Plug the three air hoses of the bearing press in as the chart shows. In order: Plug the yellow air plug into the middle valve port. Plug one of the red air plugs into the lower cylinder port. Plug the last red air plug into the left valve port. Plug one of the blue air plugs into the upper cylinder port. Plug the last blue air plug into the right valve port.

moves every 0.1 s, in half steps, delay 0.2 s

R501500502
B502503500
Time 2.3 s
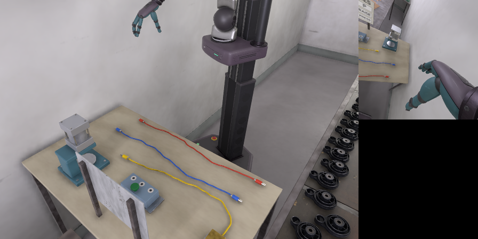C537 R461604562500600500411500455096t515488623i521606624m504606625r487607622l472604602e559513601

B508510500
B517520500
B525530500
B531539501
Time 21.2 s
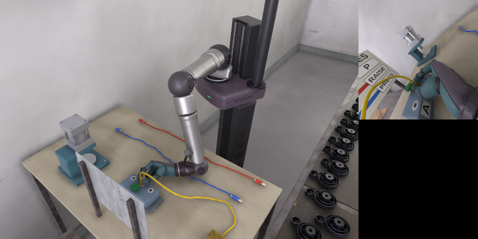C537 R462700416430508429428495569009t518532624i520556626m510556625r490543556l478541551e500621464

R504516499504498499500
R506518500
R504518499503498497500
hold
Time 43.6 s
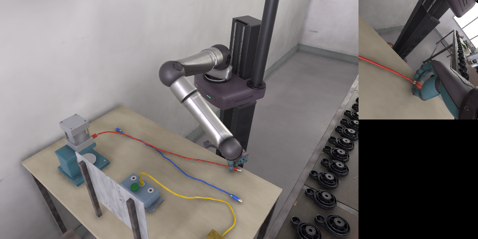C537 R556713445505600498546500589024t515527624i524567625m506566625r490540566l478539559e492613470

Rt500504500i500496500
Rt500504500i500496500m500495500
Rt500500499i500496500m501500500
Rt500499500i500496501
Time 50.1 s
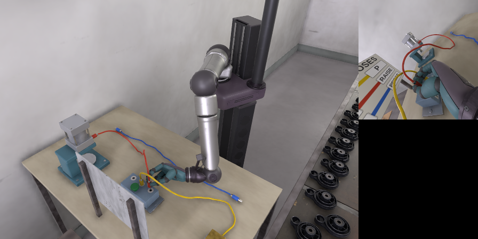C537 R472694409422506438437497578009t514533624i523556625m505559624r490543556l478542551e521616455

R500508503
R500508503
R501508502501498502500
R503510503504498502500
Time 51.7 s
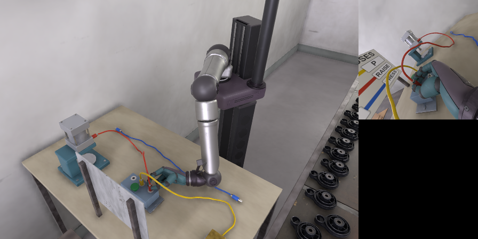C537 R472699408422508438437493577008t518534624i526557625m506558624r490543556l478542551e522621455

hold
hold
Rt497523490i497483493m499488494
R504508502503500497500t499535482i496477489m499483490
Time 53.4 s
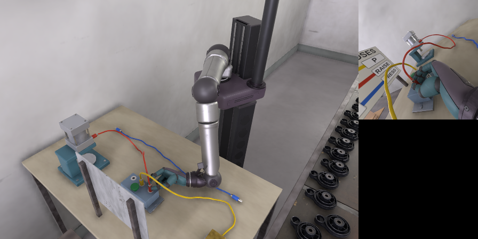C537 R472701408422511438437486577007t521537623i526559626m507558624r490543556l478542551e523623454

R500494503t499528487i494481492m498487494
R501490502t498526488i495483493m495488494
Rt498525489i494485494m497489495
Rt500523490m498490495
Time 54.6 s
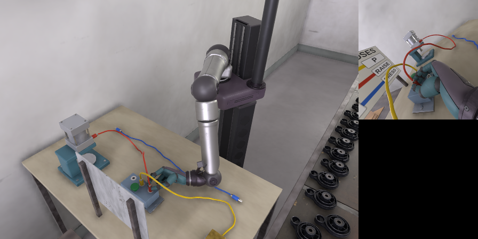C537 R472700408423513438437487576009t518535624i524559626m506558625r490543556l478542551e522621455

Rt499489500i500512499m500512500r500498504l500498504
Rt498492500i499510499r500499503l500499503
Rt498495500i499505499m500505500r500498507l501498506
Rt498499500r500499504l500499503
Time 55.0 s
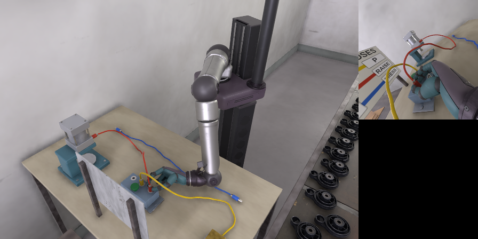C537 R472700408423513438437487576017t518531624i524563626m506562625r490543556l478542551e522621455

Rr500500504
Ri500499500m500499501r500500502l500500502
Rr500500502
Rr500500502
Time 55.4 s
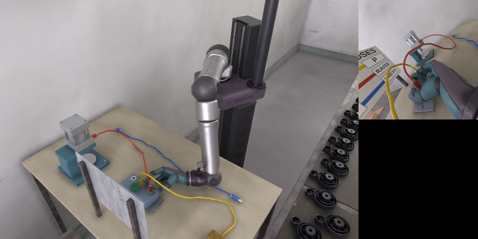C537 R472700408423513438437487576031t516524624i524570625m506570625r490541562l478539556e522621455

R501498504r500500502l500500502
Rr500499501
Rr500499501
Rl501500501
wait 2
R513492512498506494500
R528484524498510488500
R541474539497518479500
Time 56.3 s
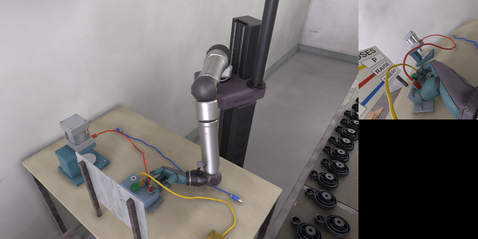C537 R472700408423513438437487576030t515524624i524569625m506569626r490540566l479539560e522621455

R543470550498522473500
R522466560495528470500
R493468569494532468500
R469470574494534468500
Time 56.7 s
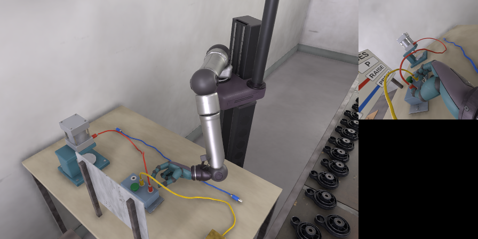C537 R478697414419521445443495582030t515524624i524569625m506569626r490540566l479539560e521613456

R455472577494534468500
R450472577494534468500
R447472577493534467500
R447474577493532467500
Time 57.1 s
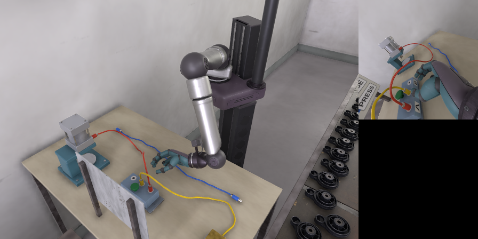C537 R475692427415536461460507592030t515524624i524569625m506569626r490540566l479539560e511600463

R447474577493532467500
R448474578496534467500
R447472577496534467500
R447474577494534468500
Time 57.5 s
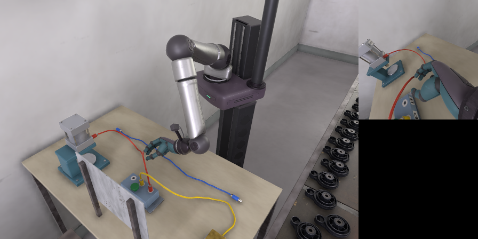C537 R465688441418552476482517597030t515524624i524569625m506569626r490540566l479539560e498589475

R446476578494532468500
R445480581493532467500
R442484581494532465500
R439490583494530465500
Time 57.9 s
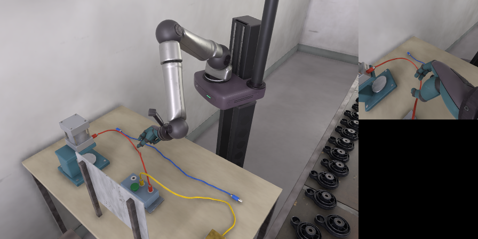C537 R456685455426567490507521597030t515524624i524569625m506569626r490540566l479539560e489581490

R439498586494530465500
R438506587493528464500
R437514590494528463500
R434522593493526461500
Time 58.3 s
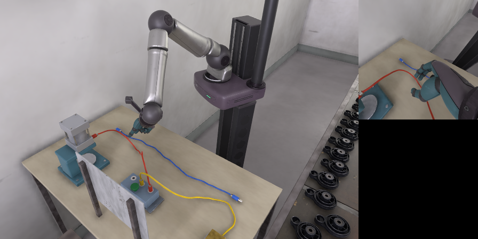C537 R446684470441581500530521593030t515524624i524569625m506569626r490540566l479539560e481577505

R434530595493524461500
R431538598493524461500
R431544598493522461500
R433550594494520463500
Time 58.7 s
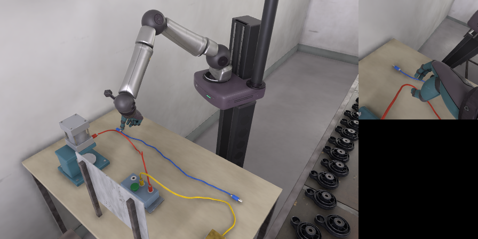C537 R435688487463593505549515586030t515524624i524569625m506569626r490540566l479539560e472581519

R440550587494518465500
R455544570495514473500
R468532551496510480500
R482516528
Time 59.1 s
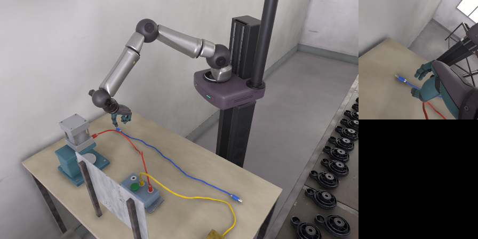C537 R424696503487599505562504578030t515524624i524569625m506569626r490540566l479539560e464594530

R493506514
hold
hold
hold
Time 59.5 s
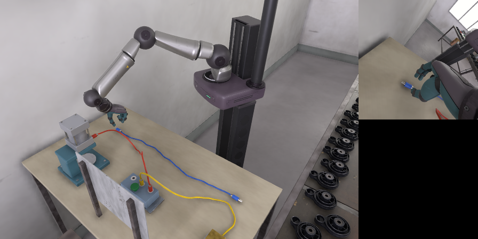C537 R419701510496600503566500575030t515524624i524569625m506569626r490540566l479539560e461601533

hold
hold
R502498499
R503498497
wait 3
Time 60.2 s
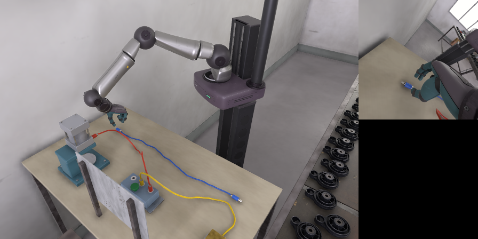C537 R419701510496600503566500575030t515524624i524569625m506569626r490540566l479539560e461601533

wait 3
R502516499500498500500
R502534499500494500500
R504548499500492500500
R503550500
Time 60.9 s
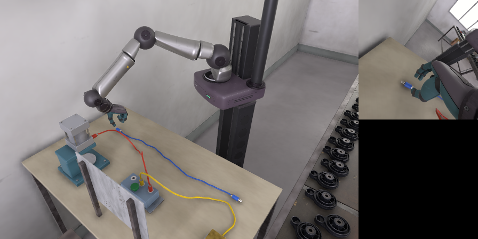C537 R419701510496600503566500575030t515524624i524569625m506569626r490540566l479539560e461601532

R503546500
R501538502
R501524502
hold
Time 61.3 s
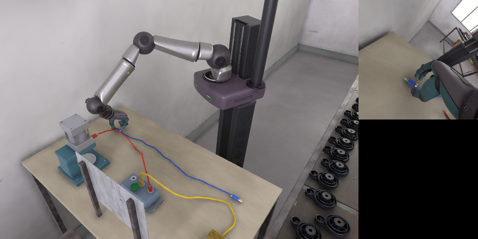C537 R420710509496600503563500577030t515524624i524569625m506569626r490540566l479539560e460607531

hold
Rt500504500i500495500m500495500
R504500502
Rt500504500i500495500
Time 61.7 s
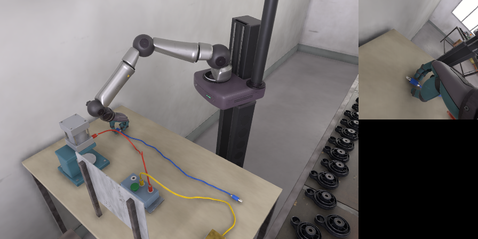C537 R420713509496600503563500578030t515524624i524569625m506569625r490540566l479539560e459609530

Rt500504500i500495500m500495500
Rt500504500i500495500m500496500
R501500502t500504500i500495500m500496500
Rt500504500i500495500m500496500
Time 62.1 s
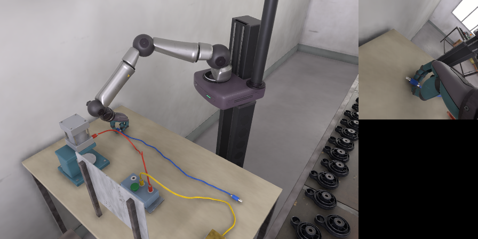C537 R420713509496600504563500578021t515528624i524564625m506564625r490540566l479539560e459609531

Rt500504500i500494500m500496500
Rt500499500i500500499m500496500
Ri500500499m500496500
Rt500503499i499496499m501500500
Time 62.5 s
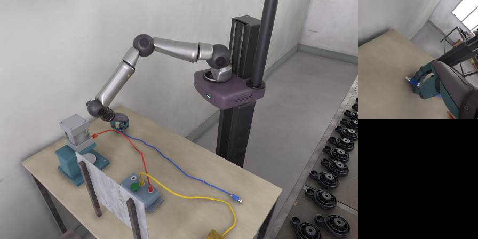C537 R420713510496600503563500578012t515531625i524559626m506559625r490540566l479539560e459609531

Rt501512497i499492499m500498499r500500499l500500499
Rt502520494i498489497m500495497r500500497l500500497
Rt502524492i498488496m499492496
Rm499491496r500500497
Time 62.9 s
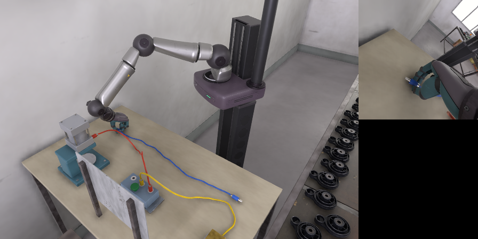C537 R420713510496600503563500578011t515531624i524558626m507557625r490540566l479539560e459609531

R501498502500498500500i497487495r500500497l501501498
R501482502500494500500l501501498
R503460500500488500500r500500497l501501498
R503436495500478500500t503522492r500500497l500500498
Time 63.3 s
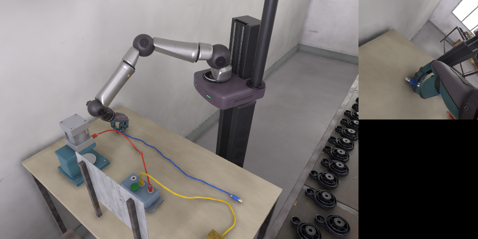C537 R420713509496600503563500578009t515533624i524557626m506557625r490540562l479540557e459609531

R504424486500468500500
R505426478500462500500r500501497l500500498
R505434469499458498500
R504442468502456499500
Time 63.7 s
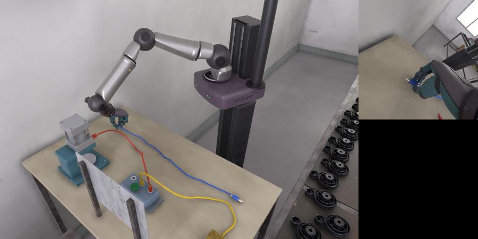C537 R420704509496600503553500585009t514533624i523558626m506557625r491540559l479540554e461601531

R504446465502456499500r499501499l500501498
R504446465502456499500
R504446465500456500500
R506446466500456500500r500501499
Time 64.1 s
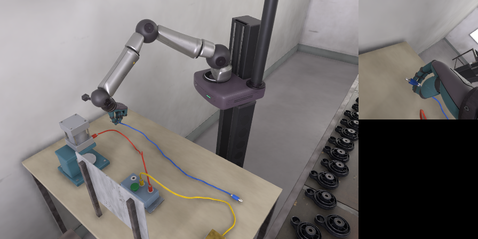C537 R421693503496600502529499596009t515533624i523558626m506557625r490541557l479541552e465592529

R506446466499456498500
R504446465499456498500
R504444465500456500500
R504444465500456500500
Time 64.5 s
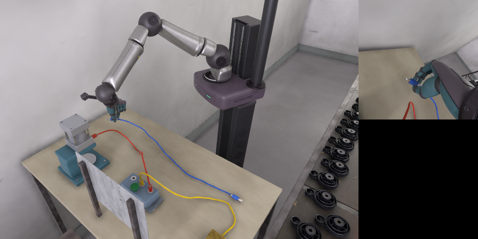C537 R421684496496600501502499600009t515533624i523558626m506557625r490542556l478541551e469584528

R504444465500456500500
R504446465500456500500
R506446466500456500500
R504444465500456500500
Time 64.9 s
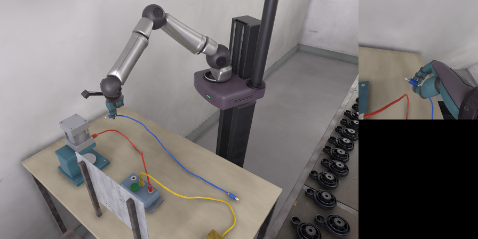C537 R422675490496600500478499597009t515533624i523558626m506557625r490542556l478541551e473577528

R504446465500456497500
R494448456499456498500
R483454446500456500500
R464466433500460500500t504521492i498486494r500501500
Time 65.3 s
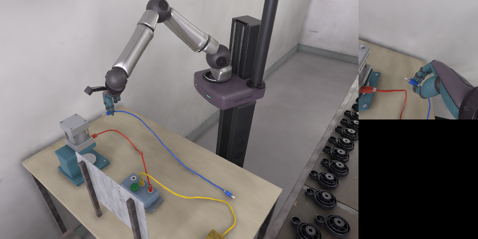C537 R422664483497600499449499586009t515533624i523558626m506557625r490542556l478541551e478570529

R453478427500468500500
R454490437500478500500
R464496455500486500500
R481498477498492501500
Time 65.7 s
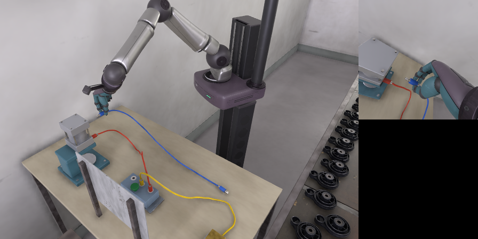C537 R418658473498600498431500572009t515533624i524557626m506557625r490543556l478541551e478571526

hold
hold
hold
hold
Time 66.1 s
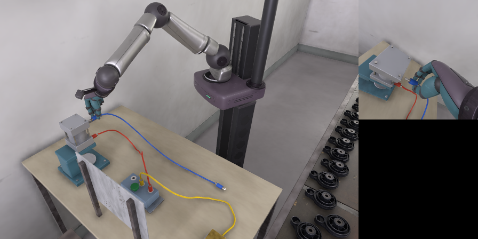C537 R412657465498600498425500566009t515533624i525557626m506557625r490543556l478541551e476574523

hold
hold
R501498504
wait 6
R500498500
R497498497500502500500
R496498495502504499500
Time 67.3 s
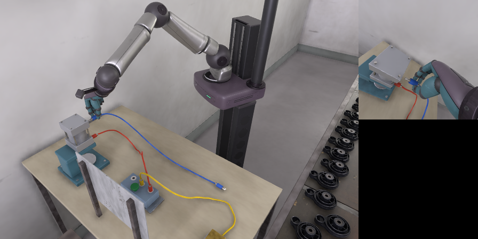C537 R412657465498600498425500566009t515533624i525557626m506557625r490543556l478541551e476574523

R493498495
R495498494500502500500
R495498494
R495500494
